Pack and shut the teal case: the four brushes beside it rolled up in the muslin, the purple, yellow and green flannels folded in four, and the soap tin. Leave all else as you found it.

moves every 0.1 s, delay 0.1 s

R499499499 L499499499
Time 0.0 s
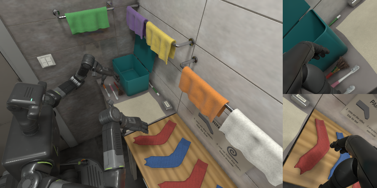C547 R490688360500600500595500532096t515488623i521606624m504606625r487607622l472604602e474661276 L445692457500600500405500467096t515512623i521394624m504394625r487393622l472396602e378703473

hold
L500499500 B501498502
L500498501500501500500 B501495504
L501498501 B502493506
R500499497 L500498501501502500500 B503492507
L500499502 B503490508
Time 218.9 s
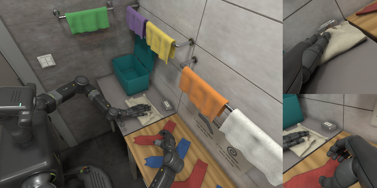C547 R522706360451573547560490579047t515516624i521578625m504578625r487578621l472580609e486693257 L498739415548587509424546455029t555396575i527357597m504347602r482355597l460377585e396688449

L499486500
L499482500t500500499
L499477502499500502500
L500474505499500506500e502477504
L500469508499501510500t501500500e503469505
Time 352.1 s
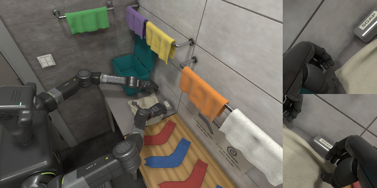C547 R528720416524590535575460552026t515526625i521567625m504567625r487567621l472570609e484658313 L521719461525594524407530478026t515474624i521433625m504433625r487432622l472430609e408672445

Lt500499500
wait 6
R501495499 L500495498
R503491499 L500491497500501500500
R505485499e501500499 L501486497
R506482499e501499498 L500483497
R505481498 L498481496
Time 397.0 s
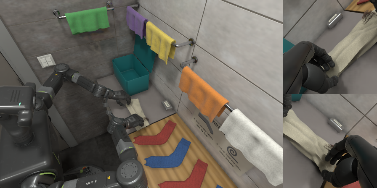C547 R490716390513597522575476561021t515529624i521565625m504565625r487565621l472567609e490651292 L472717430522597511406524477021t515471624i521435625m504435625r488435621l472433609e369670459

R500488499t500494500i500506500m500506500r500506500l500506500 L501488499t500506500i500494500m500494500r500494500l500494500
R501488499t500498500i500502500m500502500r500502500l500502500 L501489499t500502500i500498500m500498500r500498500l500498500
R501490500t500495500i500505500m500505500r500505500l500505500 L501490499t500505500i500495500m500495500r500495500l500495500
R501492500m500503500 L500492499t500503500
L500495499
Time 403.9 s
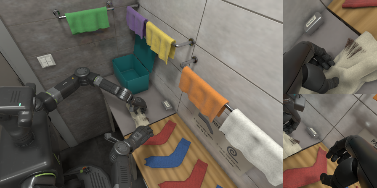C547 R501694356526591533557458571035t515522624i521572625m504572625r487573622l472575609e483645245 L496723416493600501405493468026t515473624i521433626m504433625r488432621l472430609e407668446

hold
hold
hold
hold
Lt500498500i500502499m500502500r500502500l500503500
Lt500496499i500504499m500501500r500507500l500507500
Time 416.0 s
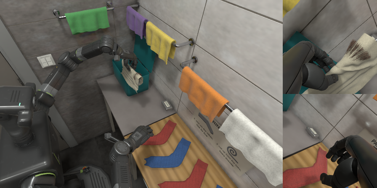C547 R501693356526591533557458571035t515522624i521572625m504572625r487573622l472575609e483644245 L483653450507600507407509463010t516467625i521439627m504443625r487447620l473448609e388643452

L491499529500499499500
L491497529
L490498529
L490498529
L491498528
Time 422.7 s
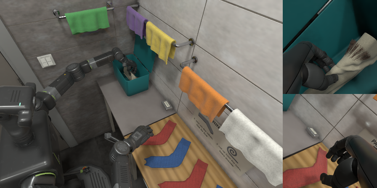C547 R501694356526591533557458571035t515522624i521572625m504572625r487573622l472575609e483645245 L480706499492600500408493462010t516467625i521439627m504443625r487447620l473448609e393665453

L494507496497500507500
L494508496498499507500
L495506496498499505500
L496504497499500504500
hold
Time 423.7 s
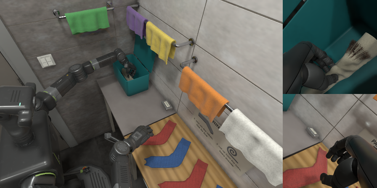C547 R501694356526591533557458571035t515522624i521572625m504572625r487573622l472575609e483645245 L477711497481598496410481462010t516466625i521439627m504443625r487447620l473448609e397665451

hold
hold
L499499499
hold
hold
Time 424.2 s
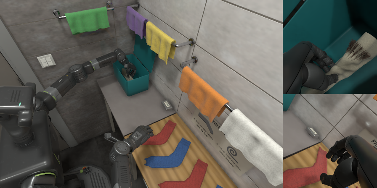C547 R501694356526591533557458571035t515522624i521572625m504572625r487573622l472575609e483645245 L477711497481598496410481462010t516466625i521439627m504443625r488447620l473448609e397665451

hold
hold
hold
L499499499
L499500499
L499502499
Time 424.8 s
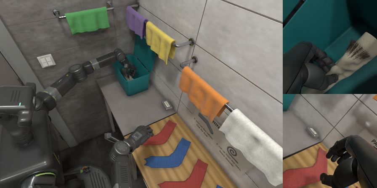C547 R501694356526591533557458571035t515522624i521572625m504572625r487573622l472575609e483645245 L477711497481598496410481462010t516466625i521439627m504443625r488447620l473448609e397666451

L499504499
L499505499
L499504499499500501500
L499504499
L499504499e503499499
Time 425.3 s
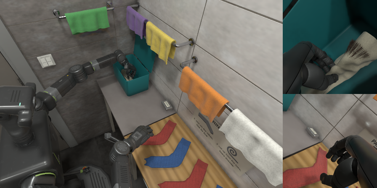C547 R501693356526591533557458571035t515522624i521572625m504572625r487573622l472575609e483645245 L477714497480598496410480462010t516466625i521439627m504443625r488447620l473448609e398667451

L499504499
L499503499l500501500
L500504498
L500505498
L499504499500501501500
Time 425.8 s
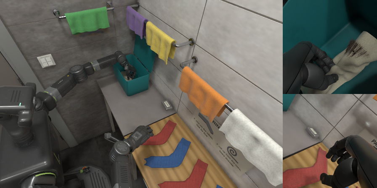C547 R501693356526591533557458571035t515522624i521572625m504572625r487573622l472575609e483645245 L477717497480598495410480462010t516466625i521439627m504443625r488447620l472449609e398667451

L499502499
L499500499500500500500
hold
L499499499
hold
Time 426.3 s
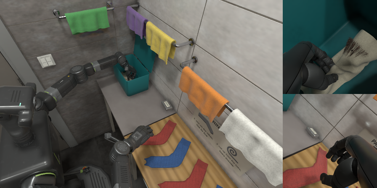C547 R501694356526591533557458571035t515522624i521572625m504572625r487573622l472575609e483645244 L477718497480598495410479462009t516465625i521439627m504443625r488447620l473449609e398668451

hold
hold
hold
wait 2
Lt501475490i499517494l500499500
Lt500482494i499514495m501505498r500499501l500497500
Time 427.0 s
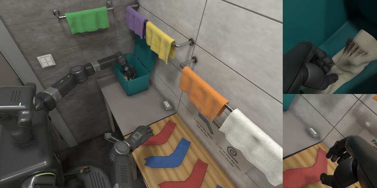C547 R501694356526591533557458571035t515522624i521572625m504572625r487573622l472575609e483645244 L477718497480598495410479462009t516465625i521439627m504443625r488447620l473449609e398668451

Lt499494498i500506498m501500500r500495501l500495500
Lt499499499i500503498m500499500r500494501l500492500
Ll500494500
Li500503498l500496500
Lt500499499i500501498m500497499r500497500l500496500
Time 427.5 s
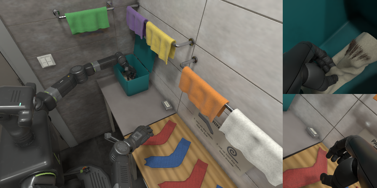C547 R501694356526591533557458571035t515522624i521572625m504572625r487573622l472575609e483645244 L477718497480598495410479462012t515468625i521440626m504441625r488441621l472440609e398668451

Lm500497500
Lt500501499i500497499m500494500r500495500l500495500
Lm500497500
L499499499t500504500i499495500m500496500r500495500l500495500
Li500496501
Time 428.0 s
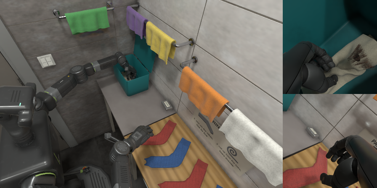C547 R501694356526591533557458571035t515522624i521572625m504572625r487573622l472575609e483645244 L477718497480598495410479462017t515469624i521437624m504436625r488436621l472435609e398668451

Lt500506500i500495501m500496500r500496500l500495500
Lt500504500r500497500
L499499498500500501500
hold
Lt500502500i500499500m500498500r500498500l500499500
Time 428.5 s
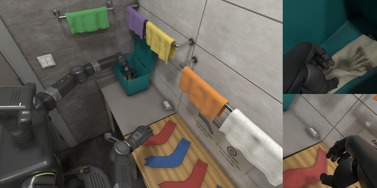C547 R501694356526591533557458571035t515522624i521572625m504572625r487573622l472575609e483645244 L477718497479598495410479462028t515474624i521432625m504432625r487431621l472429609e399668451

hold
Li500499500r500499500l500499500
hold
hold
hold
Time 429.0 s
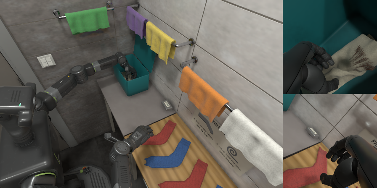C547 R501694356526591533557458571035t515522624i521572625m504572625r487573622l472575609e483645244 L477718497479598495410479462031t515476624i521431625m504430625r487430621l472428609e399668451

hold
hold
L500498499
hold
hold
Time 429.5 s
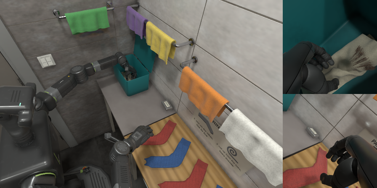C547 R501694356526591533557458571035t515522624i521572625m504572625r487573622l472575609e483645244 L477718497479598495410479462031t515476624i521431625m504430625r487430621l472428609e399668451

L499498499
hold
hold
hold
L499495499500500499500
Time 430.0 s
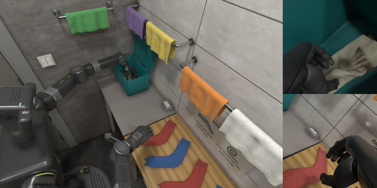C547 R501694356526591533557458571035t515522624i521572625m504572625r487573622l472575609e483645244 L477718497479598495410479462031t515476624i521431625m504430625r487430621l472428609e399668451

L499491499
L499486499501500498500
L500484499
L500482499501500498500
L500482499501500498500
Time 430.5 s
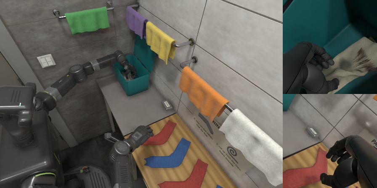C547 R501693356526591533557458571035t515522624i521572625m504572625r487573622l472575609e483645244 L477713497481598496409481462031t515476624i521431625m504430625r487430621l472428609e397666451

L499481499501500498500
L499481499501500498500
L499481499501500498500
L499480499501500497500
L499476498501500496500
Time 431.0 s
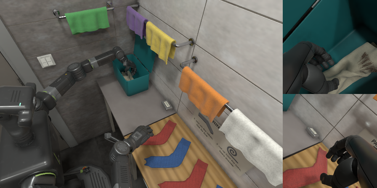C547 R501694356526591533557458571035t515522624i521572625m504572625r487573622l472575609e483645244 L477704498485599498409485462031t515476624i521431625m504430625r487430621l472428609e395663452

L498472498502500496500
L497468498502500495500e490487503
L497466498502501495500
L497465498502501495500
L498466497502500495500
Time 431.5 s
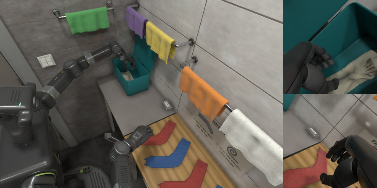C547 R501693356526591533557458571035t515522624i521572625m504572625r487573622l472575609e483645244 L477690497493600501408494462031t515476624i521431625m504430625r487430621l472428609e390657454

L498471498502500495500
L498479498502500496500
L498488499
hold
hold
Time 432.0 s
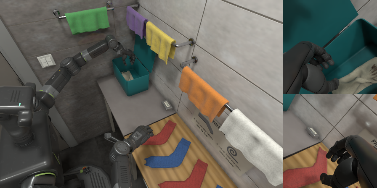C547 R501693356526591533557458571035t515522624i521572625m504572625r487573622l472575609e483645245 L476679497499600504408501462031t515476624i521431625m504430625r487430621l472428609e387655454

hold
L498493493501500497500
L496486487502499494500
L493477480504498490500
L491471474505498487500
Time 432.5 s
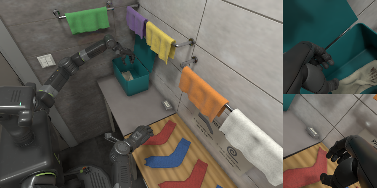C547 R501694356526591533557458571035t515522624i521572625m504572625r487573622l472575609e483645245 L475675493507600506408509461031t515476624i521431625m504430625r487430621l472428609e381655456

L491468471505498485500e464500506
L491468470504497485500e469499504
L493469471504497485500e472500502
L494470473505498485500
L496470476506499486500
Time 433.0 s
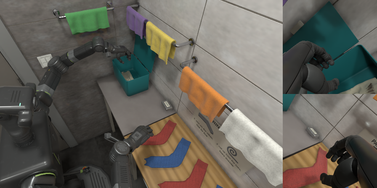C547 R501693356526591533557458571035t515522624i521572625m504572625r487573622l472575609e483645245 L472659480532593516416536459031t515476624i521431625m504430625r487430621l472428609e365656459

L498472479507499486500
L500472481507499486500
L501472482507498486500
L501472482508498486500
L501472483508499486500
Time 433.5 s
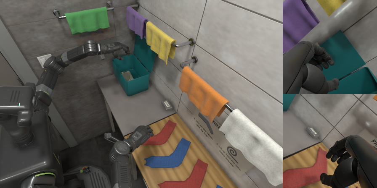C547 R501694356526591533557458571035t515522624i521572625m504572625r487573622l472575609e483645245 L473645471553580528429560463031t515476624i521431625m504430625r487430621l472428609e360656459

L501473483508499486500
L501472483507499486500
L502473483507499486500
L502472482508499486500
L502473483508498486500e505498500
